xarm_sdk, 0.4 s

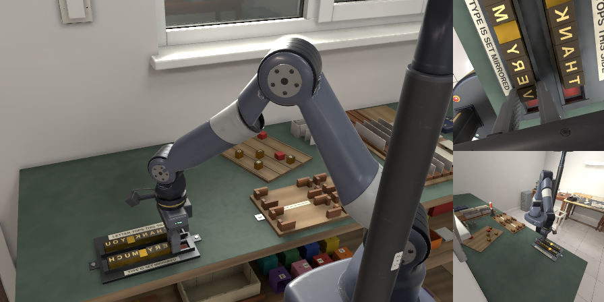R 359 362 32, 0 0 -100, 100 2 0, 23. Base. Camera -387 526 728, 80 -32 -50, -36 -93 1
arm.set_servo_cartesian([359.0, 362.4, 32.1, -179.9, 0.1, 91.0])
arm.set_gripper_position(178)
base.move(0.0, 0.0, 0.0)

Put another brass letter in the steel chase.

arm.set_servo_cartesian([359.5, 364.0, 32.0, -179.8, 0.2, 91.0])
arm.set_gripper_position(294)
base.move(-0.1, -0.2, 0.0)
